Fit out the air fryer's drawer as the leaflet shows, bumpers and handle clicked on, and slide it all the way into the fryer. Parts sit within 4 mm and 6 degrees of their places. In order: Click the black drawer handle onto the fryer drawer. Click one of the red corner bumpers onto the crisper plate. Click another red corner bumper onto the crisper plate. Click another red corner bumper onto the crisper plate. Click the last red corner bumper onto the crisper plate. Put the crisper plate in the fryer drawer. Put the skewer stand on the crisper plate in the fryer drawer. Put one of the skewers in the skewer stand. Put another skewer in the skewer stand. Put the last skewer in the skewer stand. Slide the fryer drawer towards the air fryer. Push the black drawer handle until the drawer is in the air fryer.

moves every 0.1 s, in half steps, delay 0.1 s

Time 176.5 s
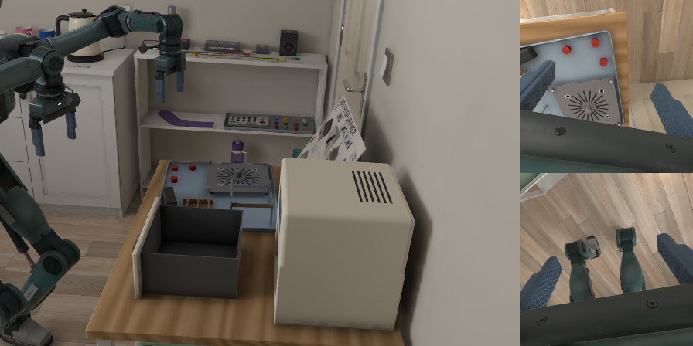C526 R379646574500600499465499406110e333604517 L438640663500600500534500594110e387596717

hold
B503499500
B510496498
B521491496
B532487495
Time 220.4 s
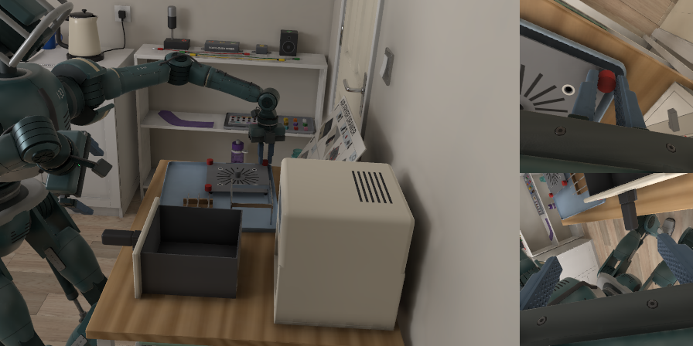C526 R426628494516570569496570429110e350620440 L515693665500600500597500524020e442620675

hold
L500504500
L500508500500500500510
L500508500500500500507
hold
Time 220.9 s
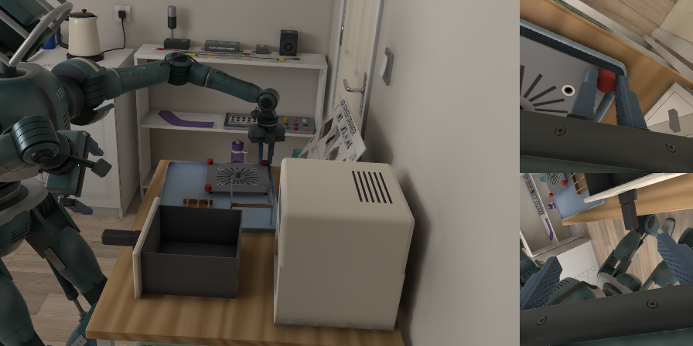C526 R426628494516570569496570429110e350620440 L515694665500600500597499524026e442621675

hold
L500496500
L500484500
L500474500
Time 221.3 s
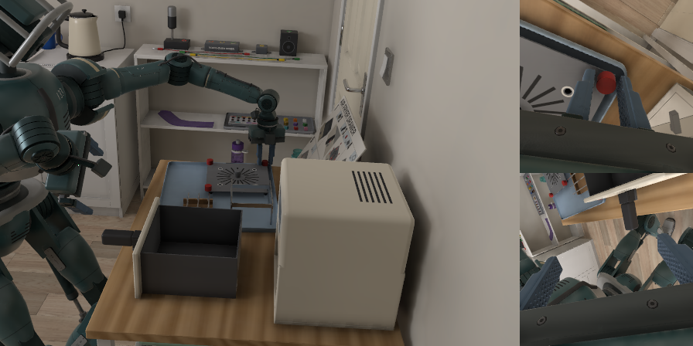C526 R426628494516570569496570429110e350620440 L515694665500600500597499524027e442621675

L500480500
hold
hold
L500500500500500500485
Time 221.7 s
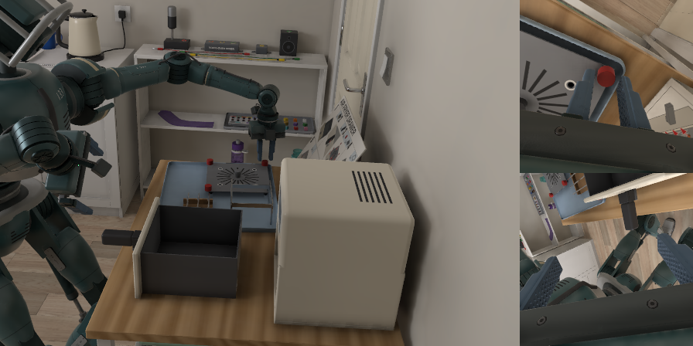C526 R426628494516570569496570429110e350620440 L515691665500600500597499524027e442620675

hold
hold
hold
L500502500
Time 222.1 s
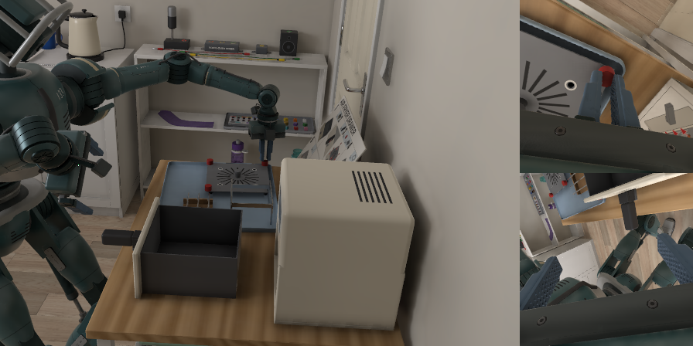C526 R426628494516570569496570429110e350620440 L515691665500600500597499524012e442620675

L500514500
L500526500
L500532500
L500542500
